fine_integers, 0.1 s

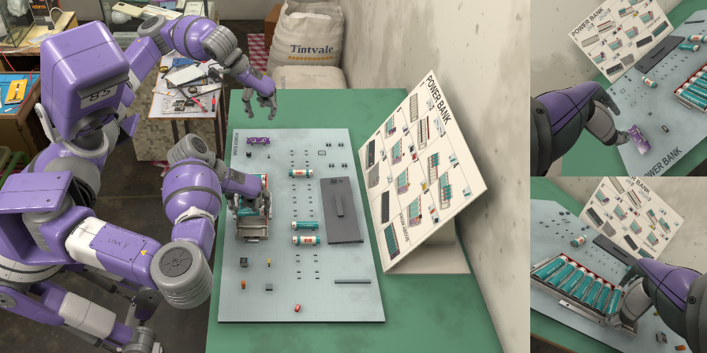R 464 -39 46, 12 0 -99, 99 -2 12, 40, tips 16 10 125, 14 84 126, 6 45 63, -10 43 56. L 486 252 111, 0 0 -100, -98 17 0, 23, tips 15 -20 125, 15 -73 126, 6 -44 74, -10 -40 67. Base. Camera 509 -857 911, -1 73 -68, 100 0 -1
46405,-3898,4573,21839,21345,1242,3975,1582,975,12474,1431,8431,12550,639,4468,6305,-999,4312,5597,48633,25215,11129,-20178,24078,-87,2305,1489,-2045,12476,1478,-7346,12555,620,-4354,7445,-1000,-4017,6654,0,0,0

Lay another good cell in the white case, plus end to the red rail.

46405,-3898,4364,22156,21658,579,2452,1582,2474,12274,1543,7040,12463,639,4470,6297,-998,4320,5599,48667,25200,11106,-20178,24079,-86,2332,1473,-2050,12478,1440,-7331,12502,614,-4360,7461,-973,-4018,6622,0,16,0
